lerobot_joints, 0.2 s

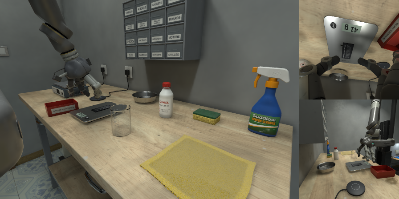R joints -50 25 -2 122 -46 27 -20, 458 337 972, 37 1 -93, -10 99 -3, 50, tips 0 -39 165, 30 123 158, 0 35 165, -30 123 158. Torso joints 814. Camera 151 -307 1147, 70 65 -29, 68 -73 -1
{"j1.pos": -50.4, "j2.pos": 24.5, "j3.pos": -2.3, "j4.pos": 121.8, "j5.pos": -46.0, "j6.pos": 27.3, "j7.pos": -20.0, "grip.pos": 33, "thumb_x.pos": 0.0, "thumb_y.pos": -38.8, "thumb_z.pos": 165.4, "index_x.pos": 30.3, "index_y.pos": 123.2, "index_z.pos": 157.8, "middle_x.pos": 0.0, "middle_y.pos": 35.0, "middle_z.pos": 164.9, "ring_x.pos": -30.3, "ring_y.pos": 123.2, "ring_z.pos": 157.9, "t1.pos": 813.8}

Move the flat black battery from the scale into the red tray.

{"j1.pos": -49.3, "j2.pos": 27.0, "j3.pos": -2.9, "j4.pos": 120.9, "j5.pos": -43.9, "j6.pos": 25.7, "j7.pos": -16.6, "grip.pos": 36, "thumb_x.pos": 0.0, "thumb_y.pos": -40.2, "thumb_z.pos": 163.5, "index_x.pos": 30.3, "index_y.pos": 124.5, "index_z.pos": 156.5, "middle_x.pos": 0.0, "middle_y.pos": 38.0, "middle_z.pos": 165.7, "ring_x.pos": -30.3, "ring_y.pos": 124.5, "ring_z.pos": 156.5, "t1.pos": 813.8}
